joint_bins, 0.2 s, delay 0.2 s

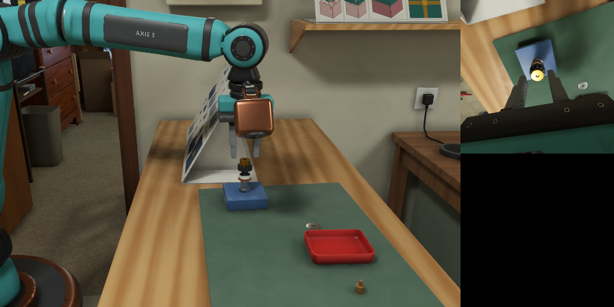R joints 0 12 84 0 83 77, 785 5 128, 0 0 -100, 97 23 0, 37. Base. Camera 901 -863 450, -16 92 -35, 99 17 0

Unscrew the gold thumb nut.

128 129 129 127 128 214 71 128 128 128
